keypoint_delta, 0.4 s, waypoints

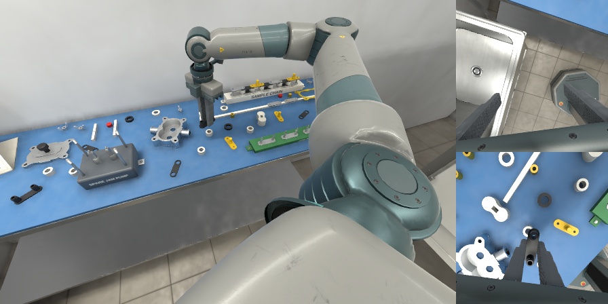R -77 446 535, 0 100 0, 73 1 -69, 22. L -616 227 -125, 0 100 0, 72 0 70, 128. Base. Head -44 49. Camera 534, 0 76 65, 100 0 0

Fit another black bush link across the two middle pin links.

R666500503523500487484499512 L500500500500500500500500500 B500500500 E501500
